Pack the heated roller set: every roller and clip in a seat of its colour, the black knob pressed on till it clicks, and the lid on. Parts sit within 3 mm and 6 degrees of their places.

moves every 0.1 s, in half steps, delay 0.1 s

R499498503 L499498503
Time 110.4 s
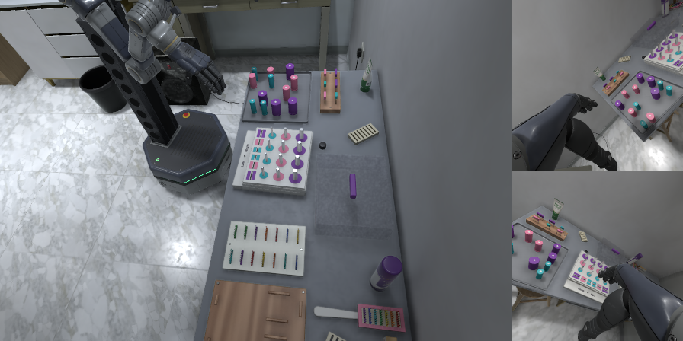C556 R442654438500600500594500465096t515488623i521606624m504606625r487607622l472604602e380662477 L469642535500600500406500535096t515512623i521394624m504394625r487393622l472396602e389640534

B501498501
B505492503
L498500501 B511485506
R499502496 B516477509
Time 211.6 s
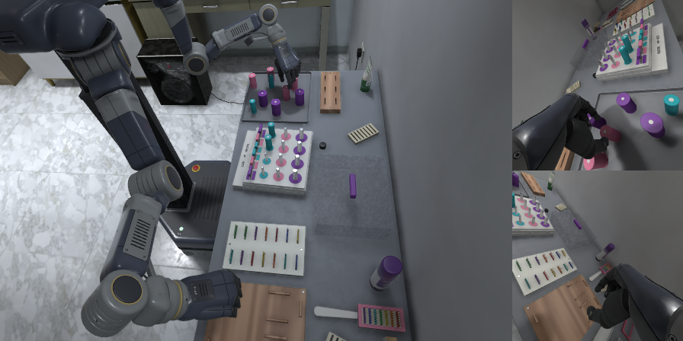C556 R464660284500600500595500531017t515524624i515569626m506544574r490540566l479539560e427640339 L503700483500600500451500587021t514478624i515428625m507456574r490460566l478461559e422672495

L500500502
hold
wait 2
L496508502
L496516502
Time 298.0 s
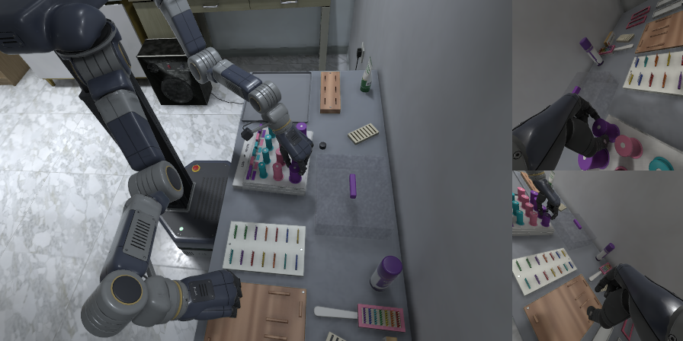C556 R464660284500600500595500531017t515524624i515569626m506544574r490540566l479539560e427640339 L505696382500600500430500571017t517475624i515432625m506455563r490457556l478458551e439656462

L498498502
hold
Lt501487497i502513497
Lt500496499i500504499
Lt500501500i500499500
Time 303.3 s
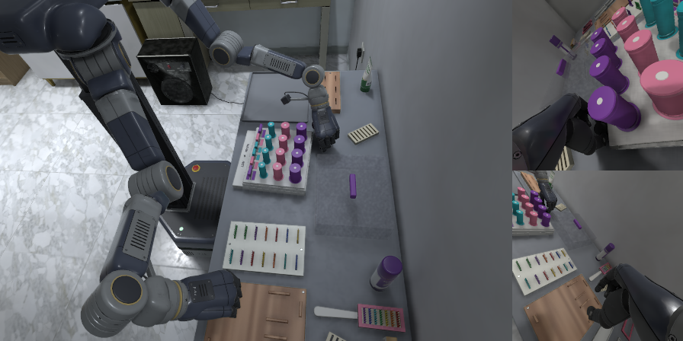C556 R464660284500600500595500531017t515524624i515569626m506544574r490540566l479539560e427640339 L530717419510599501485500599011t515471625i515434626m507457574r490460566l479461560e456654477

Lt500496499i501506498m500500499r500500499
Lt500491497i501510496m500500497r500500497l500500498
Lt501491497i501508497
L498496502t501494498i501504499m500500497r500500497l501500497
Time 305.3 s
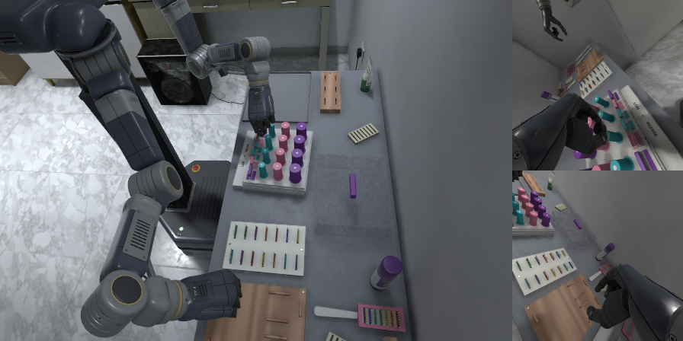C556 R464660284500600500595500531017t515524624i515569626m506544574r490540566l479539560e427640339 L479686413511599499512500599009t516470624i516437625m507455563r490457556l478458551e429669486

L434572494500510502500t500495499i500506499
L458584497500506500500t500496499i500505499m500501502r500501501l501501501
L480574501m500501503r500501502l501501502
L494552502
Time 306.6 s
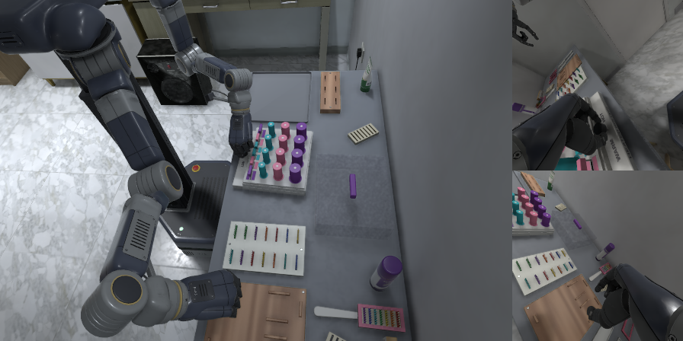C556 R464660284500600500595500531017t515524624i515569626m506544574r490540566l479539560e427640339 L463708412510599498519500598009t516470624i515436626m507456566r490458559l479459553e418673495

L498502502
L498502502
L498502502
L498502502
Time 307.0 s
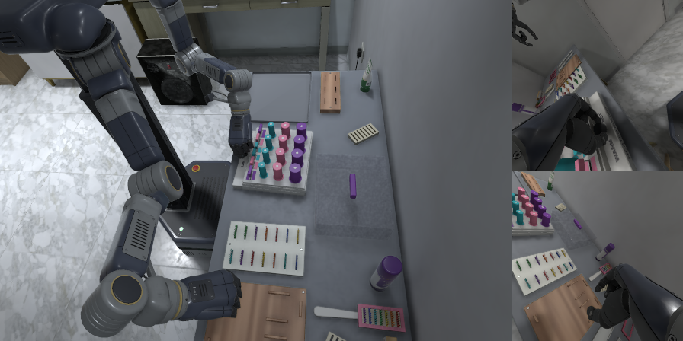C556 R464660284500600500595500531017t515524624i515569626m506544574r490540566l479539560e427640339 L463709412510599498519500598009t516470624i515436626m507456566r490458559l479459553e417673495

hold
L500500502
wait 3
L498500502
L496502502
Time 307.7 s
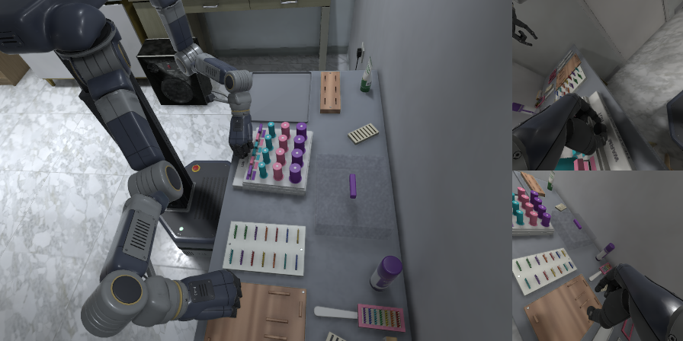C556 R464660284500600500595500531017t515524624i515569626m506544574r490540566l479539560e427640339 L463709412510599498519500598009t516470624i515436626m507456566r490458559l479459553e417673495

L496504502
L498504502
L500506502
L500506502
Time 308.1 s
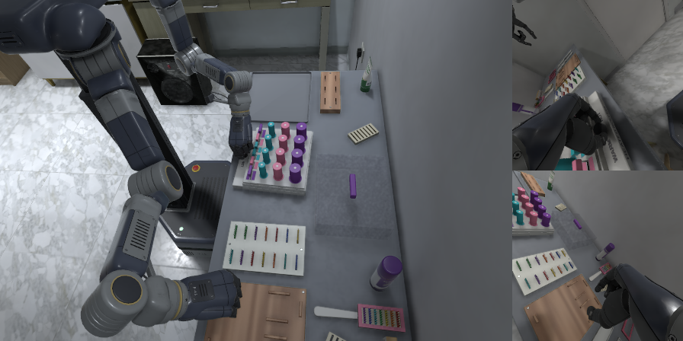C556 R464660284500600500595500531017t515524624i515569626m506544574r490540566l479539560e427640339 L462710412510599498520500598009t516470624i515436626m507456566r490458559l479459553e417673496

L498506502
L498506502
hold
hold
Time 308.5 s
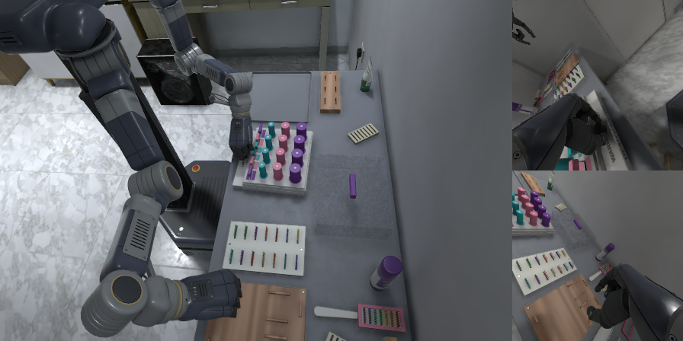C556 R464660284500600500595500531017t515524624i515569626m506544574r490540566l479539560e427640339 L462712412510599498519500598009t516470624i515436626m507456566r490458559l479459553e417673496

hold
Lt500498499i501503499
Lt499500500i500501500
Lt500501500i500498500
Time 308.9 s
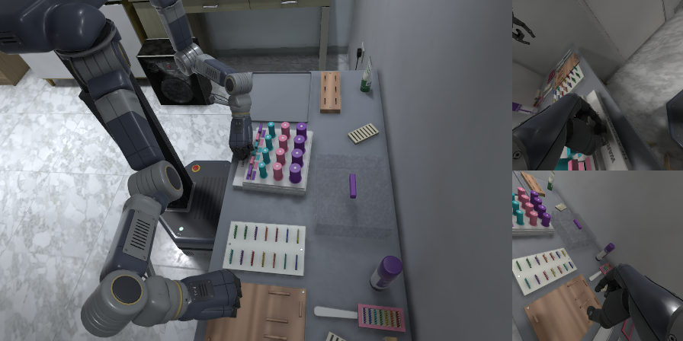C556 R464660284500600500595500531017t515524624i515569626m506544574r490540566l479539560e427640339 L462712412510599498519500598010t516471624i515436626m507456566r490458559l479459553e417673496

Lt500502500i499497500
Lt500504500i499496500
Lt500504500i500496500
L498500502t500502500i500496500m500500502r500500502l500500502
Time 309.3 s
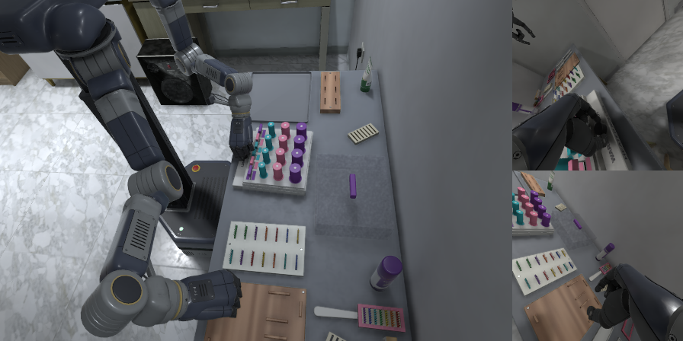C556 R464660284500600500595500531017t515524624i515569626m506544574r490540566l479539560e427640339 L463712412510599498519500598015t515474624i515433626m507456566r490458559l479459553e417673496

Li500498500m500502504r500500503l500500503
L498500502m499500506
Lm500500502r500500502
L498488502m500500502r500500502l500500502
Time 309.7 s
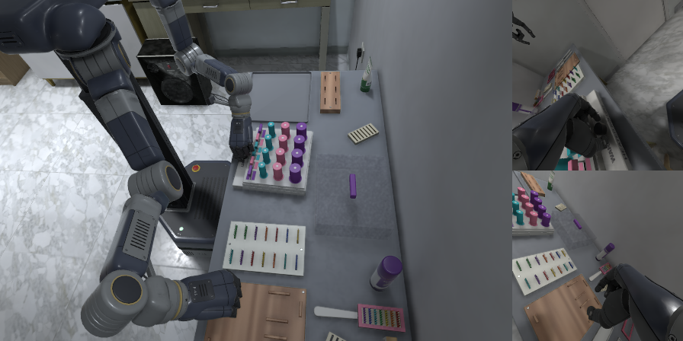C556 R464660284500600500595500531017t515524624i515569626m506544574r490540566l479539560e427640339 L462712412510599498519500598017t515475624i515430626m506457570r490458562l478459556e417673496

L498468502m500500502
L500466502m500501503r500500502
L500482502i500501499m500500502r500501501l500501501
Lm500500502r500501501
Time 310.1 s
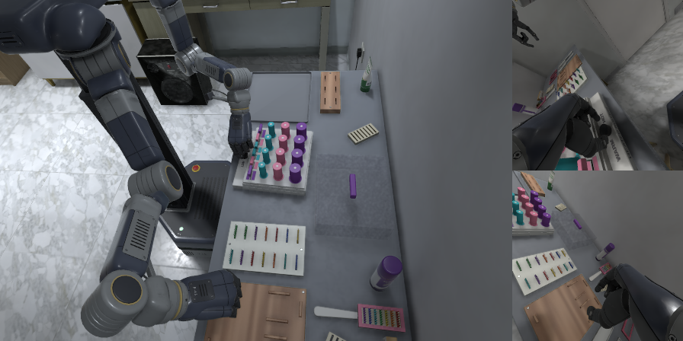C556 R464660284500600500595500531017t515524624i515569626m506544574r490540566l479539560e427640339 L463707412511599498519500598017t515475624i515430626m507457573r490458564l478459558e417673495

Li500501500r500501501
Ll501500501
Lt500496500i500504500r500501501l501501501
Li500506500
Lt499496500i500506500
Lt499496500i500505500
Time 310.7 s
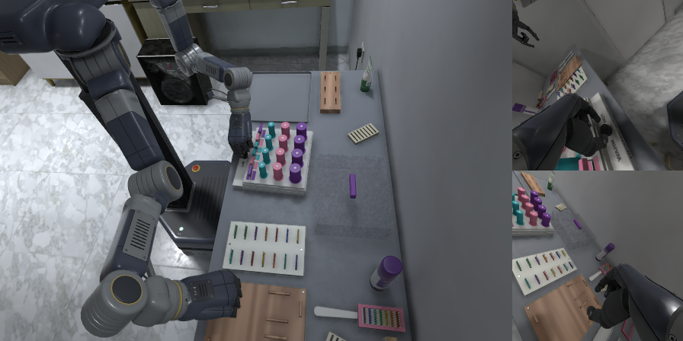C556 R464660284500600500595500531017t515524624i515569626m506544574r490540566l479539560e427640339 L463707412510599498519500598013t515473624i515434625m507457574r490460566l479461559e418673495

Li501506500
Lt500496500i501506500
Lt501496500i501506500
Lt500496500i500506500
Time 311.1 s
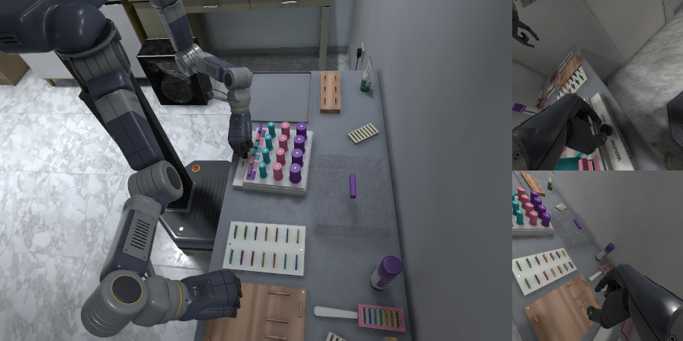C556 R464660284500600500595500531017t515524624i515569626m506544574r490540566l479539560e427640339 L463707412510599498519500598005t515469624i516440626m507457574r490460566l479461559e418673495

Lt500496500i500506500
Lt500496500i501506499
Lt500496500i501504499
Lt500496500
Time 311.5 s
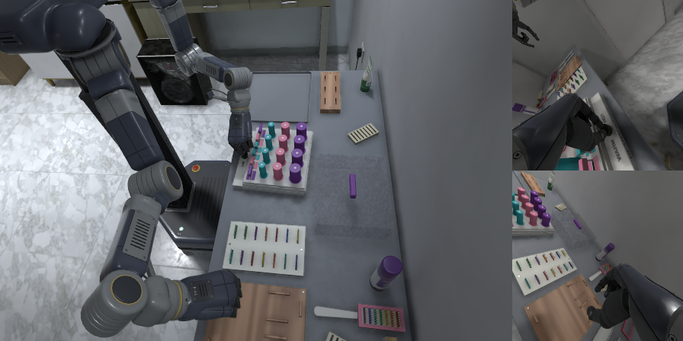C556 R464660284500600500595500531017t515524624i515569626m506544574r490540566l479539560e427640339 L463707412510599498519500598000t515464624i516447626m507457574r490460566l479461559e418673495

L498502502t500496500
L498506502t500495500
L498512502t500497499i500502499
L498516502t501488496i502512496m500500498r500500499l500499499
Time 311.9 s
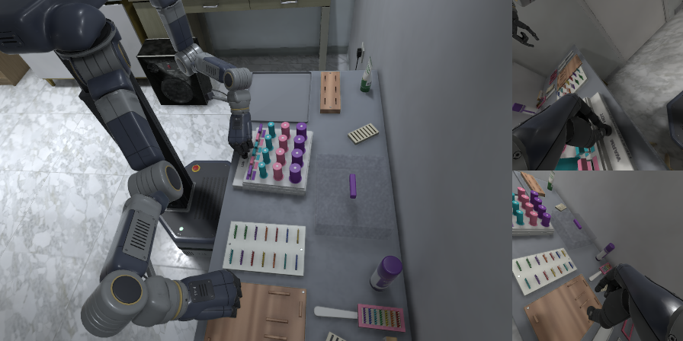C556 R464660284500600500595500531017t515524624i515569626m506544574r490540566l479539560e427640339 L463708412510599498519500598000t515461625i517448626m507457574r490460566l479461559e418673495

L498518502t501492497i501509497m500500497r500500497l501500497
L500526504m500500497
L500530502m500500497r500500497l500500498
L500534502i501506498r500499499l500499499
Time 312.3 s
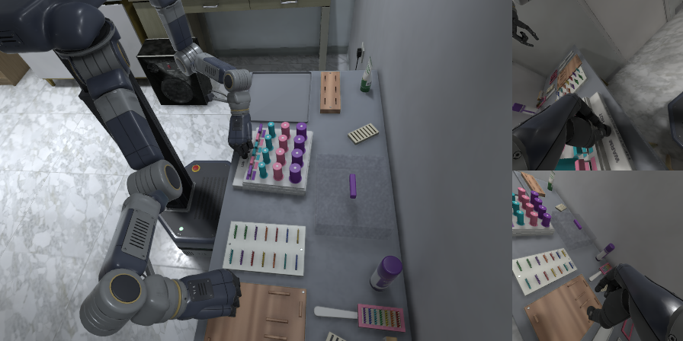C556 R463659285500600500595500531017t515524624i515569626m506544574r490540566l479539560e427640339 L462709412511599497519501598000t515461625i517451625m507457571r490460563l479461557e417673496

L500536504
L500536506
L500528508
L500514508
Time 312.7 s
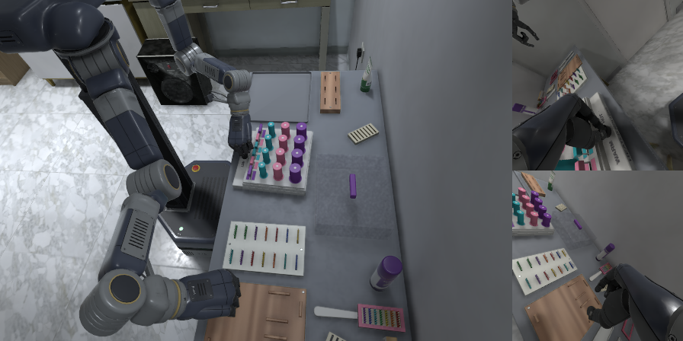C556 R463660284500600500595500531017t515524624i515569626m506544574r490540566l479539560e427640339 L462709411511599497519501598000t514465625i517453624m507457569r490459562l479460556e418673495

L500500506
L500488506m500500501
L500482504
L498486502t501490497i501506498
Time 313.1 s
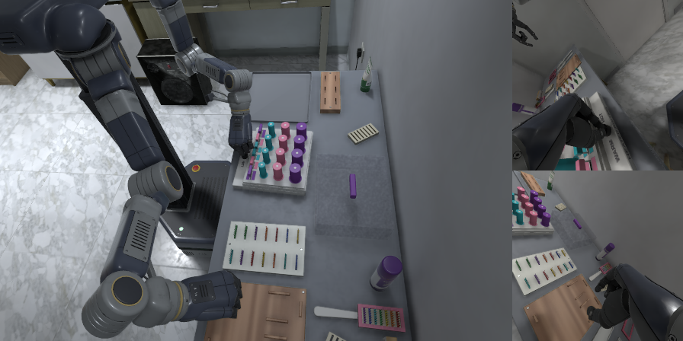C556 R464660284499600500595500531017t515524624i515569626m506544574r490540566l479539560e427640339 L463708412510599498520500598000t515461625i517451625m507457570r490459562l479460556e418673495

L496494502t501488497i501508497m500499500
Li502509497m500499499r500500499
Ll500500499
Lt502491497i501506498
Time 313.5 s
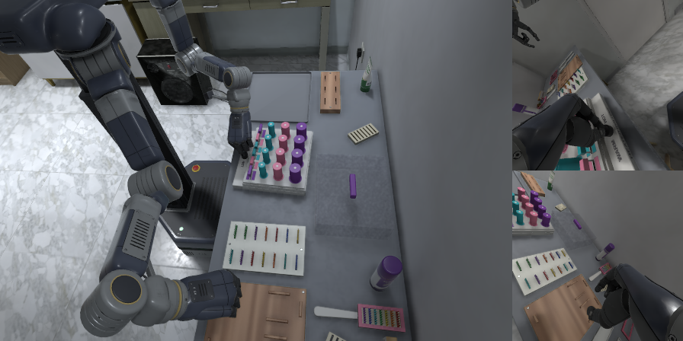C556 R464660284500600500595500531017t515524624i515569626m506544574r490540566l479539560e427640339 L462706412510599498520500598000t514460625i517451625m507456570r490459562l479460556e418673495

Lt501497499i499499500m500501501r500500501l500500501
Lm500501503r500500503l500501503
Lt501496499
Lt501496499i500499500m500500503r500500502
Lr500500502l500500501
Lt501496499
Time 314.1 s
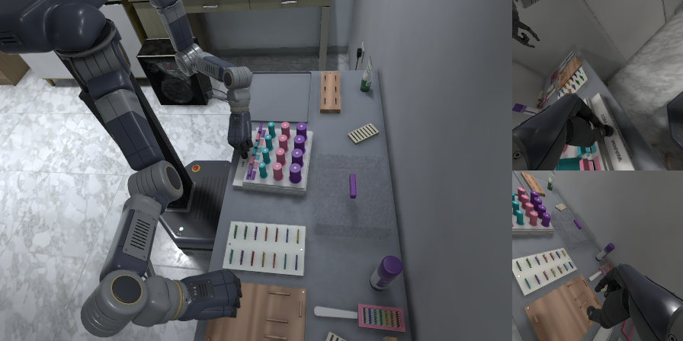C556 R464660284500600500595500531017t515524624i515569626m506544574r490540566l479539560e427640339 L462706412510599498520500598000t514462625i517450625m507457573r490459565l479461558e418673495

Li500498500
Lt501497499
Lm500500501
hold
hold
Lt501496499
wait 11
R512498516498494500500t500492500i500508500 L504486516500498500500t501498499i500496501
R527498533496488498500t500484500i500517500 L511472532500494502500t501505500i499490502
R549508555492480496500t501477500i500524500 L523466557500490502500t501513499i498479502l500500501
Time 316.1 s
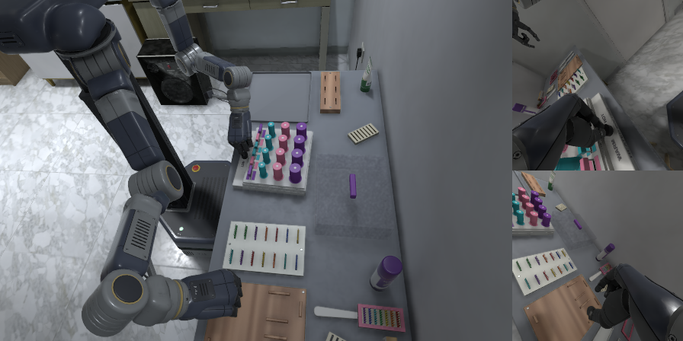C556 R465660285500600500594500533019t515523624i515570626m506544574r490540566l479539560e427640340 L463705413510599498519500598000t514462625i517450625m507457574r490459566l478461559e418673495

R564520572490474496500t501481500i500519500 L532466579500486502500t500515499i497478501
R572526580490472496500 L536466591500482504500i498485499
R572528580490470494500t500495500 L536464591502482504500t500505500i500496498
R570528578490470492500 L536462589502482504500i500500499
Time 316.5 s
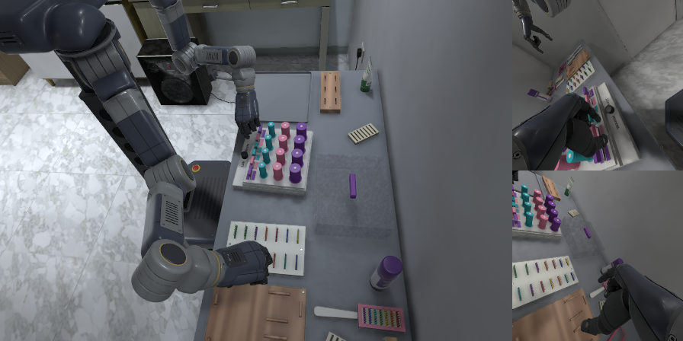C556 R478664299503600493587501550054t515500624i515595626m506544574r490540566l479539560e432647348 L469698428508600499508501600017t515475624i515430627m507457574r490459566l478461560e414673499

R570528576490470492500 L536462589500482504500
R572528578492470492500 L536464591500484504500t500499500
R572528578492470492500 L538464593502484504500
R570526578492470490500 L538464591502482504500
